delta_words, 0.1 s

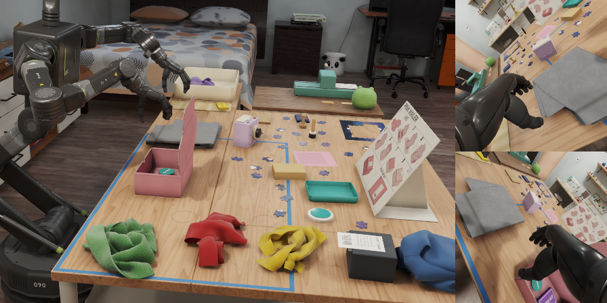R -241 614 1875, 6 100 3, 89 -7 45, 69, tips 15 4 124, 21 89 126, 4 89 125, -13 89 121, -28 91 109. L -198 614 2264, 7 100 -1, -99 7 14, 70, tips 15 -4 124, 21 -90 126, 4 -89 126, -13 -90 122, -28 -91 108. Base. Camera 1523, 2 37 93, 100 -4 0

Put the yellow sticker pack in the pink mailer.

R away 1 open 1t500500500i500500500m500500500r500500500l500500500 L away 1 tipaway 0t500500500i500500500m500500500r500500500l500500500 B497561503
